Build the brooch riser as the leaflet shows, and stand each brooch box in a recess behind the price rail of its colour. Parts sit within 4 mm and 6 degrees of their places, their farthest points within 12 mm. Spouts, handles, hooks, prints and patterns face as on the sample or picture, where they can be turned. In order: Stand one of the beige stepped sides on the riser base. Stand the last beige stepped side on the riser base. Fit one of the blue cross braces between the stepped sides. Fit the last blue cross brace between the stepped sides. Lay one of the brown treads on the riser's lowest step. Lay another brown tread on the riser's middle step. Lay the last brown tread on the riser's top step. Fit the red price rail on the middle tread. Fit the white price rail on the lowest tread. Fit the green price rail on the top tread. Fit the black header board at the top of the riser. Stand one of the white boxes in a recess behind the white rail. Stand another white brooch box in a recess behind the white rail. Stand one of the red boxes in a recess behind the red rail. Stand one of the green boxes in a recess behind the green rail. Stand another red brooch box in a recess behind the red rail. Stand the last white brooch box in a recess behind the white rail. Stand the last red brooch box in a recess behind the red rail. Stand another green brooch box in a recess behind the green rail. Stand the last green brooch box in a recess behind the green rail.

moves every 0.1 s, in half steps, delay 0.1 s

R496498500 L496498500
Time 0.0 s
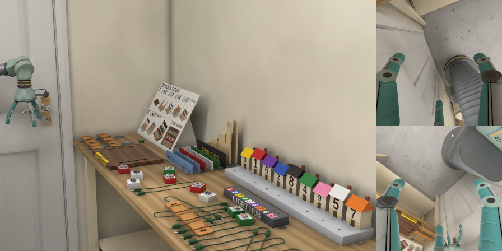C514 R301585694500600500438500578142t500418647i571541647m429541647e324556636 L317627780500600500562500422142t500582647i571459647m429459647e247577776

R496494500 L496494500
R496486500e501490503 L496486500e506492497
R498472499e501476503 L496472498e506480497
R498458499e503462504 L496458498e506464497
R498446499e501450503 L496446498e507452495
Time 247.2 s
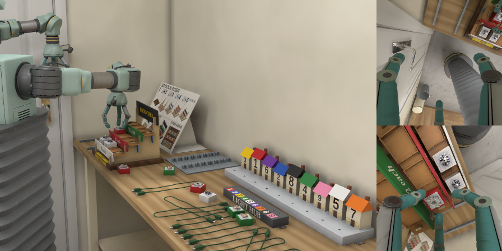C514 R416631786496600497416498554062t500461647i533519647m466519647e437569719 L344581805500600500597500476142t500582647i571459647m429459647e290532759

R520432440500508500500
R534462414500512500500
R543492392500514500500
R549512375500516500500
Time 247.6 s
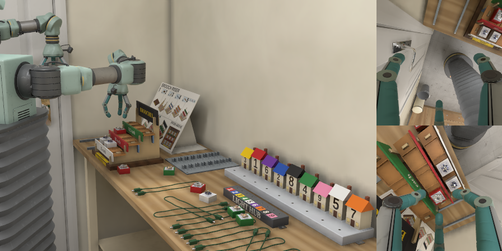C514 R418619779496600498418498557062t500461647i533519647m466519647e444563713 L344581805500600500597500476142t500582647i571459647m429459647e290532759

R551522367500518500500
R552526365500518500500
R551526367499518502500
R551526367497518501500
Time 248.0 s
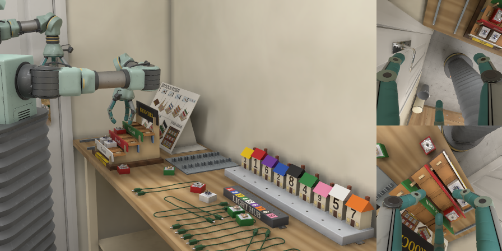C514 R428622758496600499424498565062t500461647i533519647m466519647e458566694 L344581804500600500597500476142t500582647i571459647m429459647e290532759

R558528375498520499500
R570530388498522499500
R587534408500524500500
R603538427500526500500
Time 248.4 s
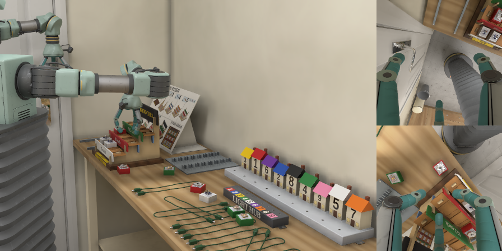C514 R438627737496600499432498573062t500461647i533519647m466519647e467569673 L344581804500600500597500476142t500582647i571459647m429459647e290532759

R617542444500526500500
R625544455499528497500
R617550462499526497500
R603560468499522497500
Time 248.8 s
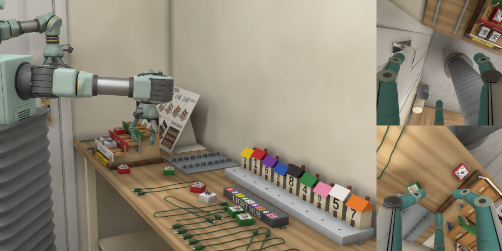C514 R456634727496600499443498582062t500461647i533519647m466519647e470570657 L344581804500600500597500476142t500582647i571459647m429459647e290532759

R576570476501516498500e500510491
R548574482501512498500
R523564490
R507550495
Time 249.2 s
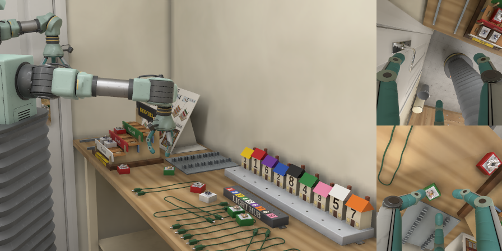C514 R471645722496600500453499588062t500461647i533519647m466519647e470571653 L344581805500600500597500476142t500582647i571459647m429459647e290532759

R501532498
R498518499500500500500
R498508499
R496502498
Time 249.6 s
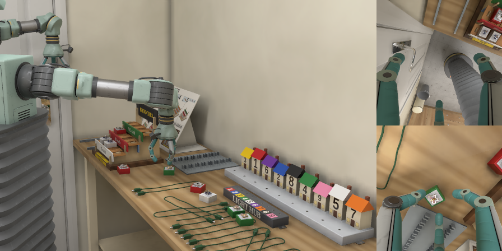C514 R473652722497600500454499589062t500461647i533519647m466519647e470573654 L344581805500600500597500476142t500582647i571459647m429459647e290532759

hold
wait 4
R498500499
R498504499
R499512502
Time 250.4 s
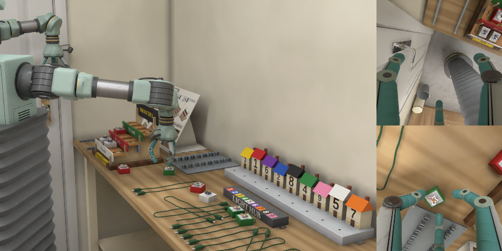C514 R472653722497600500454499589062t500461647i533519647m466519647e470574654 L344581805500600500597500476142t500582647i571459647m429459647e290532759

R499518502
R499524502
R500528500
R498528499
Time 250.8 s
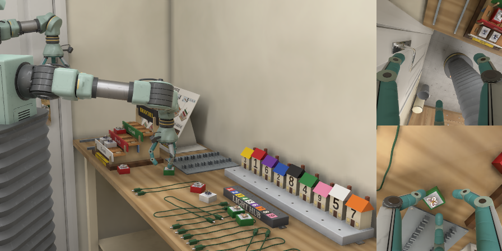C514 R473656723496600500454499589062t500461647i533519647m466519647e470575655 L344581805500600500597500476142t500582647i571459647m429459647e290532759

R498524499
R496516498
R496510498
hold
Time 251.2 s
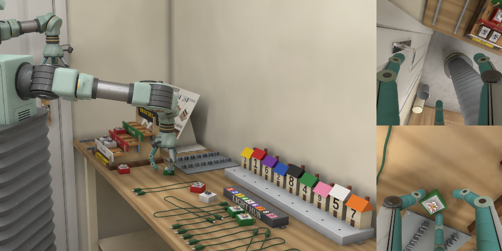C514 R473661723497600500454499589062t500461647i533519647m466519647e469577656 L344581805500600500597500476142t500582647i571459647m429459647e290532759

hold
hold
Rt500504500i496498500m504498500
Rt500511500i490495500m510494500
Rt500504499i495497499m505498499
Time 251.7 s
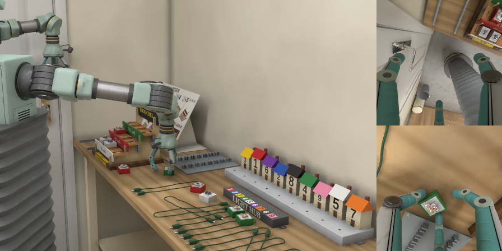C514 R473662723497600500454499589061t500462647i533519647m466519647e469577657 L344581805500600500597500476142t500582647i571459647m429459647e290532759

Rt500502500i498499500m502499500
Rt500502499i499499499m502498499
Rt500507499i494497499m506496499
Rt500509498i491495497m510494497
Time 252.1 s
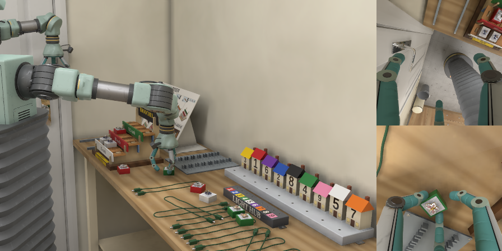C514 R473662723497600500454499589050t500467647i527516646m471517647e469577657 L344581805500600500597500476142t500582647i571459647m429459647e290532759

R498490499m509493497
R496482498500498500500i495497498m508492497
R486466502501496498500m507491497
R470450505501492498500i499499500m506491497
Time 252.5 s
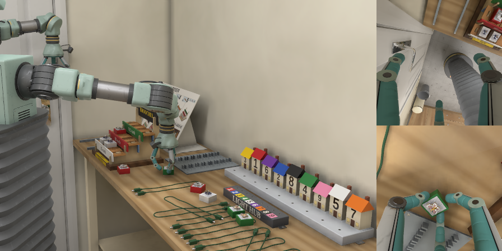C514 R473661723496600500454499589040t500469646i519511644m474518646e469577657 L344581805500600500597500476142t500582647i571459647m429459647e290532759

R446432513500486500500
R425422518500480500500
R408416522500476500500
R398414523500474500500
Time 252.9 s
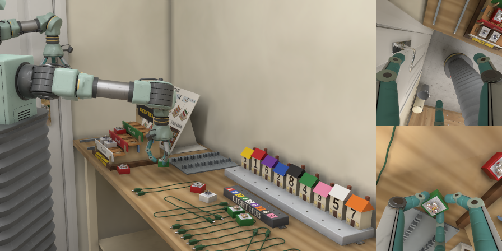C514 R466652724497600500448499585040t500469646i518510644m474518646e470574656 L344581804500600500597500476142t500582647i571459647m429459647e290532759

R393414523500474500500m505490497
R394414526500472500500
R397418532500474500500
R406422541500474500500
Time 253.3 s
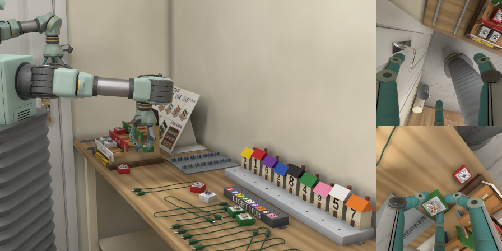C514 R449638729497600500436499577040t500469646i518510644m473517646e469571661 L344581805500600500597500476142t500582647i571459647m429459647e290532759

R423432561500478500500
R444444581500482500500e472476605
R463454605499486502500e464478612
R477462619500488500500
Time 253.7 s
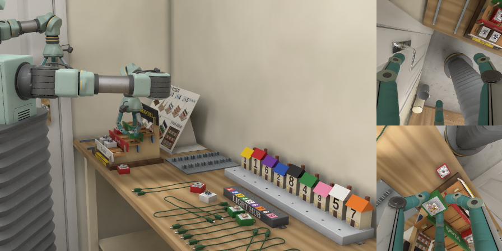C514 R436627738497600499426499567040t500469646i518510644m473517646e467568674 L344581804500600500597500476142t500582647i571459647m429459647e290532759

R483466629500490500500
R486470630500490500500
R488470631500492500500
R488468631503492499500
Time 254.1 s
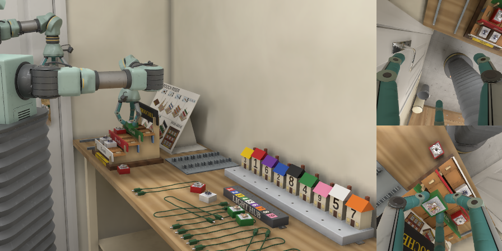C514 R433622759497600498422499562040t500469646i518510644m473517646e459565693 L344581805500600500597500476142t500582647i571459647m429459647e290532759

R487470629503492499500
R486474626503490499500
R488486609501492498500
R491502590501494498500
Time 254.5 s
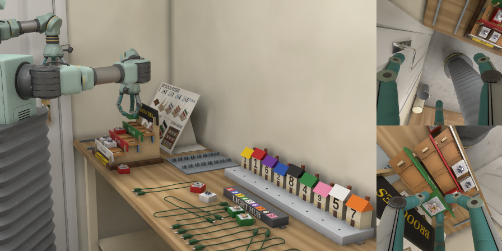C514 R431617781496600498419498558040t500469646i518510644m473517646e445561712 L344581805500600500597500476142t500582647i571459647m429459647e290532759

R495520558502496496500
R497530532
R497530510503498499500
R499524502
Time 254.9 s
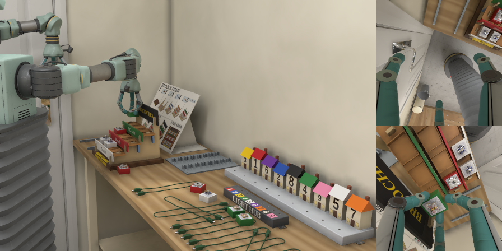C514 R430619793497600498417499556040t500469646i518510644m473517646e432561723 L344582805500600500597500476142t500582647i571459647m429459647e290532759

R499516497m505490498
R497510496
hold
hold
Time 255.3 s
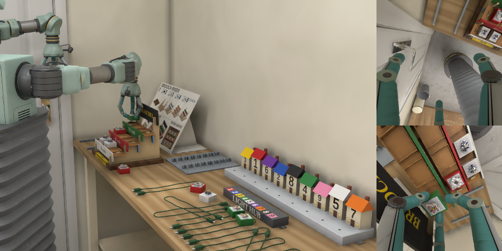C514 R430623794497600499417498555040t500469646i518510644m472516647e431563723 L344581805500600500597500476142t500582647i571459647m429459647e290532759

hold
hold
Rm508491497
hold
hold
R497498494
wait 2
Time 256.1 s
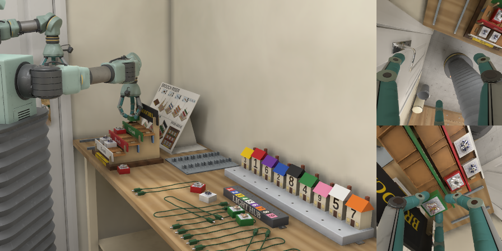C514 R430624794497600499417498555040t500469646i518510644m472516647e431563723 L344581805500600500597500476142t500582647i571459647m429459647e290532759

hold
hold
R497500494
R497504494
R497508492499498502500
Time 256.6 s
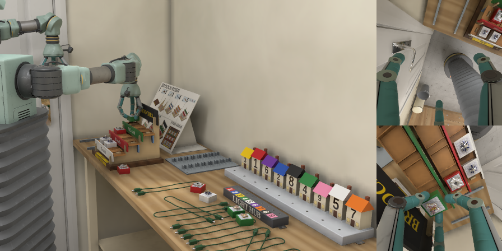C514 R430624794497600499417498555040t500469646i518510644m472516647e432563723 L344581805500600500597500476142t500582647i571459647m429459647e290532759

R497510492
R499510493
R498512495
R497510496502500501500
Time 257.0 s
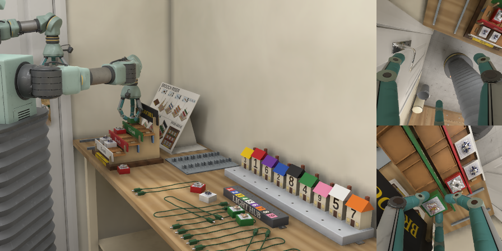C514 R430626793496600498416498555040t500469646i518510644m472516647e432565723 L344581805500600500597500476142t500582647i571459647m429459647e290532759

R496510495
R496508495
R496506495500500500500
R497504496
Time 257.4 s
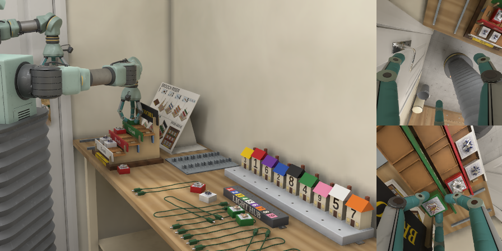C514 R430628793496600499416497555040t500469646i518510644m472516647e433566722 L344581805500600500597500476142t500582647i571459647m429459647e290532759

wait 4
Rm508492497
hold
hold
Rt500503499m504496499
Rt500499500m500499500
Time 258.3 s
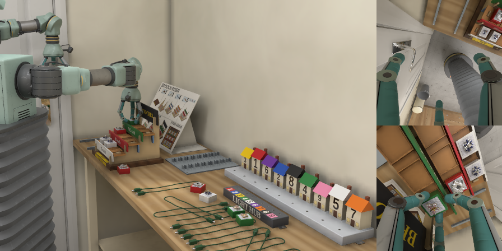C514 R430629793496600499416497555041t500469646i518510644m472517647e432567723 L344581805500600500597500476142t500582647i571459647m429459647e290532759

Rt500498500i501501500m498500500
Rt500497500i503502500m497501500
Rt500497500i504502500m496502500
Rt500493500i511506502m494503500
Rt500495500i511506502m496502500
Rt500497500i510506502m499501500
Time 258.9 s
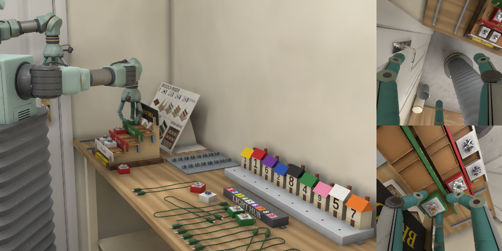C514 R430629793496600498416497555051t500464647i522513644m467519647e432567723 L344581805500600500597500476142t500582647i571459647m429459647e290532759

Ri506504501
Ri504502501
hold
hold
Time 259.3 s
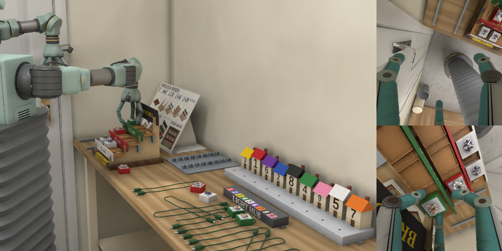C514 R430629793496600498416497555062t500461647i533519646m466520647e432567723 L344581805500600500597500476142t500582647i571459647m429459647e290532759

hold
R496494495
R496486495
R496470495
R498452490
R500434482500502500500
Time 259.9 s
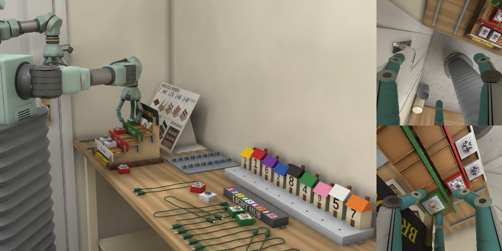C514 R430627793496600498416497555062t500461647i533519646m466520647e432566722 L344581805500600500597500476142t500582647i571459647m429459647e290532759

R506434463500504500500
R512444438500508500500
R520470409500512500500
R528494386500514500500
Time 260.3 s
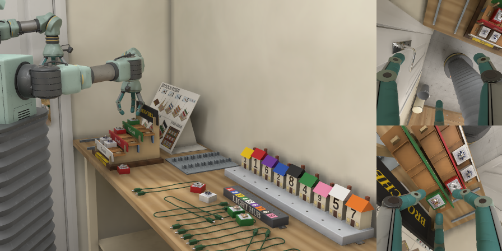C514 R432617787496600499418497557062t500461647i533519646m466520647e438560718 L344581805500600500597500476142t500582647i571459647m429459647e290532759

R532512370500516500500
R533520364497518501500
R531522363497518501500
R531522363497518501500
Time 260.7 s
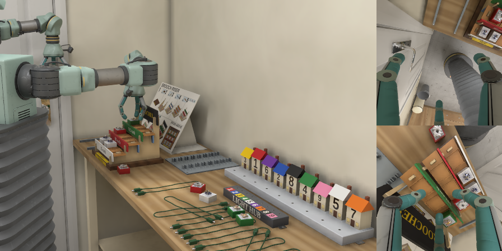C514 R438619767496600499424497565062t500461647i533519646m466520647e454562700 L344581804500600500597500476142t500582647i571459647m429459647e290532759

R533522364500518500500
R536522366500518500500
R542524371500520500500
R553528377497522501500
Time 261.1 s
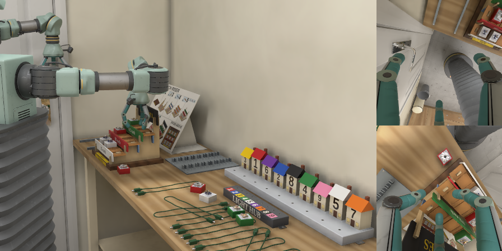C514 R444623744496600500431497572062t500461647i533519646m466520647e465565679 L344581805500600500597500476142t500582647i571459647m429459647e290532759

R565530385498524499500
R577534391498526499500
R584536395500528500500
R588538397500530500500
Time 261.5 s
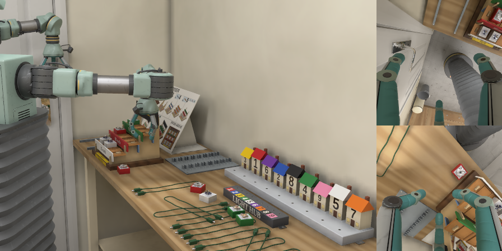C514 R455629725496600500442498581062t500461647i533519646m466520647e470567658 L344581804500600500597500476142t500582647i571459647m429459647e290532759

R587538399500530500500
R588538399498530499500
R588538399498528499500
R588538399498528499500
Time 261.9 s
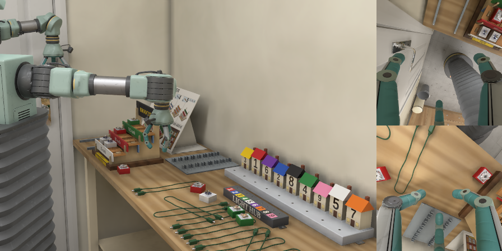C514 R470636709496600500456498590062t500461647i533519646m466520647e470566640 L344581804500600500597500476142t500582647i571459647m429459647e290532759

R589538398501530498500
R589538398501530498500
R588536399501530498500
R585536402498528499500
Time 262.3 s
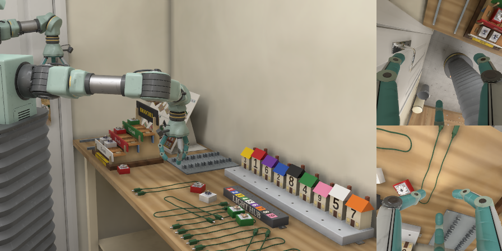C514 R486643692496600501472498596062t500461647i533519646m466520647e468563628 L344581804500600500597500476142t500582647i571459647m429459647e290532759

R575534413498524499500
R562534429498520499500e498504487
R542530450501514498500e500508496
R525526470501510498500e503510504
